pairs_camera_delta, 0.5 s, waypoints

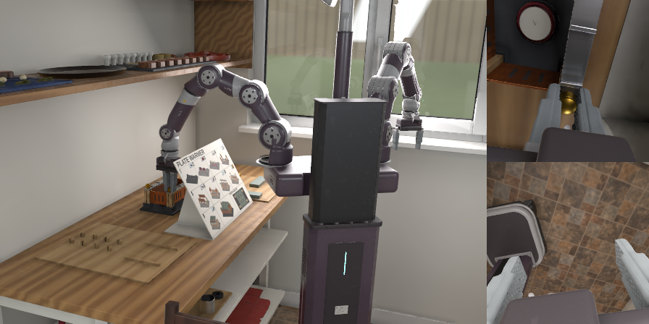R 699 -67 2171, -2 97 26, 98 -3 17, 94. L -284 101 1968, -3 97 26, 93 12 -36, 18. Base. Camera 717, 2 -97 -26

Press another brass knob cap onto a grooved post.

R: position x=+0 y=+0 z=+0 rotation rx=+0.0 ry=+0.0 rz=+0.1 | L: position x=+1 y=-1 z=+0 grip=+16 | base forward=+0 left=+0 turn_left=+0.0
